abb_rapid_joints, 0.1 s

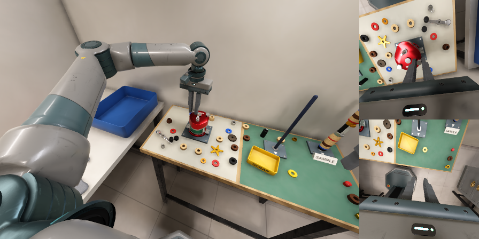R joints 120 52 -91 126 -61 98 71, 435 -246 1047, 0 0 -100, 8 -100 0, 29. L joints 100 38 -96 98 98 -89 -122, 627 206 902, 0 0 -100, 2 100 0, 18. Torso joints 588. Base. Camera 130 36 1319, 66 33 -68, 44 -90 0
T_ROB_R: MoveAbsJ [120.4,52.5,-90.9,125.9,-61.5,97.6,70.9], vmax, fine, tool0;
T_ROB_R: g_MoveTo 28.7;
T_ROB_L: MoveAbsJ [99.9,38.2,-95.6,97.6,97.7,-89.4,-122.3], vmax, fine, tool0;
T_ROB_L: g_MoveTo 17.8;
Set_torso [587.9];
Set_base [0.0,0.0,0.0];

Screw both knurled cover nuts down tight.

T_ROB_L: MoveAbsJ [99.6,38.2,-95.1,97.9,97.1,-89.6,-141.5], vmax, fine, tool0;
T_ROB_L: g_MoveTo 0.0;
